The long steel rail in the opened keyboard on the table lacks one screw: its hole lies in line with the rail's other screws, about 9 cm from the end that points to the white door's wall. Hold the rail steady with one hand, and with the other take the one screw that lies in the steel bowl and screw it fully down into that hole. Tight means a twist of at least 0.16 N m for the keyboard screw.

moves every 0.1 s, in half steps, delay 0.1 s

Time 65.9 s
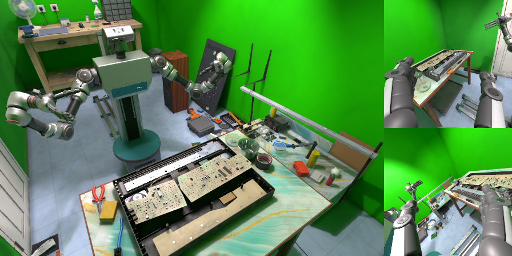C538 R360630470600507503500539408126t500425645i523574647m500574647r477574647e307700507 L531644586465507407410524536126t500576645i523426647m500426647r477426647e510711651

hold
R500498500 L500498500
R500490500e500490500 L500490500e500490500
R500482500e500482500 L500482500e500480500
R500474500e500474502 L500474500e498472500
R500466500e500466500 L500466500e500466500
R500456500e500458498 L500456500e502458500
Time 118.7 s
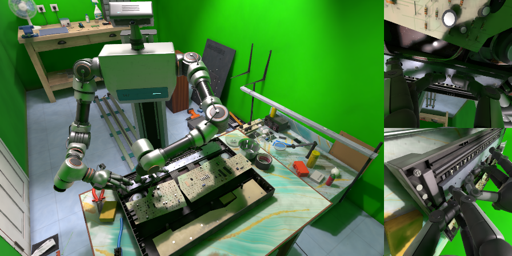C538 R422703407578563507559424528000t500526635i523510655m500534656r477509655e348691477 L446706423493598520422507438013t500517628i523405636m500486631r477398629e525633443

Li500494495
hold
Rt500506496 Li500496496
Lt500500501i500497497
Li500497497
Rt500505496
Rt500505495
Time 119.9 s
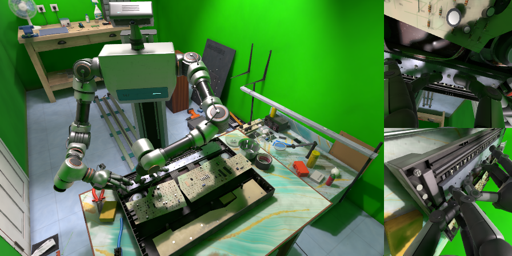C538 R422703407578563507559424528000t500526636i523510655m500534656r477509655e348691477 L446706423491598518429506430018t500519629i523401632m500483631r477398629e526634443

L500500498500466500500
Ri500484496 L500502500500470500500
Rt500506496m500488498 L498504500500476500500
Ri500483495 L498506500502486500500
Ri500485496m500488499 L500508498
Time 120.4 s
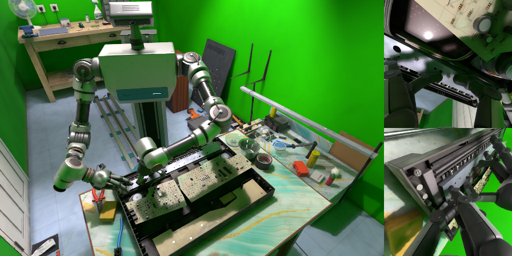C538 R421703407578563507559424528000t500527636i523509656m500534655r477509655e348691477 L445706423487598516448506415018t500518629i523401632m500483631r477398629e529635445

Ri500484495 Lt500501500
Rt500505495i500486496
Ri500485495m500487500 L502506500t500502501
Rt500504495
Ri500486496 Lt500502502m500501500
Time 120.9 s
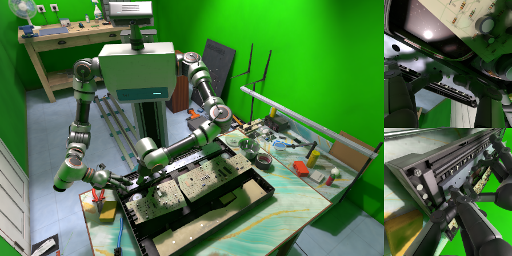C538 R421703407578563507559424528000t500527635i523509656m500535656r477509655e348691477 L445706423487598516448506415018t500518628i523401632m500483631r477398629e529635445

Rt500505495 Lt500496502m500505500
Ri500486495m500488499 Lt500496501
Lm500505500
Lt500497501m500505500
Ri500485494m500488499 Lm500505500
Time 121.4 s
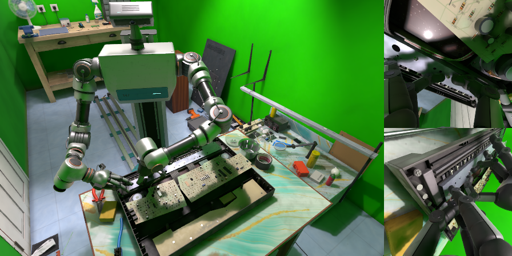C538 R422703407578563507559424528000t500526636i523509656m500534656r477509655e348691477 L445706423487598516448506415010t500515628i523401632m500488631r477398629e529635445

Lt500497501m500505500
Rt500506496 Lt500497501m500505500
Ri500483494 Lt500497501m500505500
Lt500501500m500502499
Ri500483494 Lt500499499i500499499m500504497r500503503
Rt500505495 Li500503502m500505496r500506505
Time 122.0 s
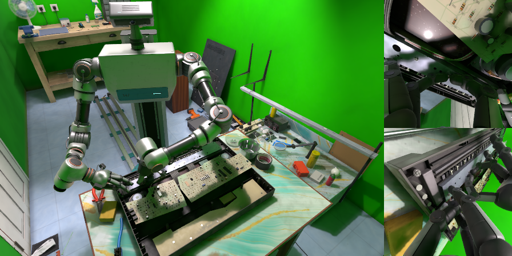C538 R422703407578563507559424528000t500526636i523509655m500534656r477509655e348691477 L445706423487598516448506415002t500512629i523401632m500493631r477398629e529635445

Lt500497499i500505504m500505497r500506505
Rt500505494i500482494 Li500505503r500506505
Rt500505495 Li500504503r500506505
Li500504503r500507505
Ri500483495 Lr500504503
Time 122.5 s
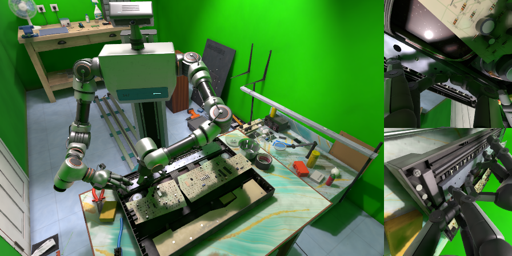C538 R422703407578563507559424528000t500526635i523508655m500534656r477509655e348691477 L446706423487598516448507415001t500513628i523405636m500493630r477406636e528635445

L500504498
Ri500484495 L500502498r500501501
Ri500485496 L500500498r500501500
L498498500
L498496500
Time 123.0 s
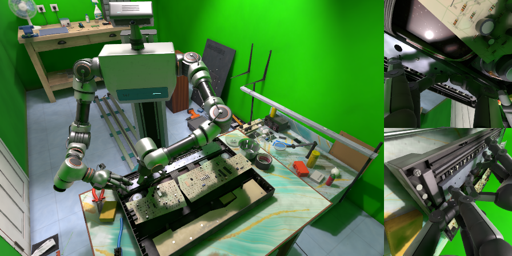C538 R421703407578563507559424528000t500526635i523509656m500534656r477509655e348691477 L446706423487598516448508415001t500512628i523407637m500493630r477411640e529635445

Ri500486496 L500490498
Rt500506496i500487496 L500486498t500498499m500503499r500494496
L500486498i500497498m500502499r500492495
Rm500488498 L500486498i500495497r500492494
Rm500488499 L500488500i500495496m500502499r500494495
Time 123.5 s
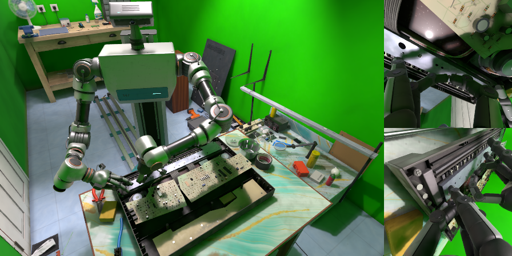C538 R421703407578563507559424528000t500526636i523509656m500534656r477509655e348691477 L446703423487598516448507415001t500512628i523410640m500493630r477411640e529633444

Rt500505495 Li500496497
Lr500502501
Rm500487500
Rt500505495
hold
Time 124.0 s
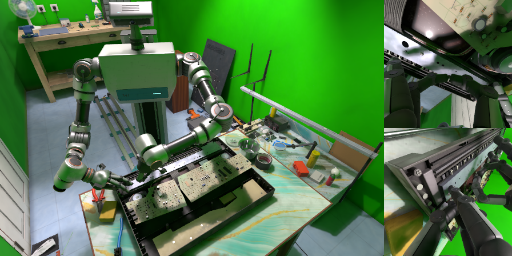C538 R421703407578563507559424528000t500526636i523509656m500534656r477509655e348691477 L446701423487598516448507415001t500512628i523406636m500493630r477409638e529633444

Ri500487495m500488499 Lr500496497
hold
Ri500488495
Ri500486495m500488499 Lr500496497
Ri500485494 Lr500496497
Rt500505496i500484494
Lr500496497
hold
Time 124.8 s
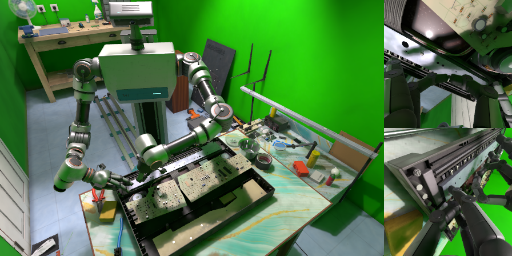C538 R422703407578563507559424528000t500526636i523509654m500534656r477509655e348691477 L446701423487598516448507415001t500512628i523406636m500493630r477400631e529633444

hold
Rt500506496i500485495
Rm500488498
Rm500488499
Rt500505495
L499500498498500500500
L499498498491506496500
Rt500505495i500485496m500487500 L497496497484514492500
L497494497478518488500
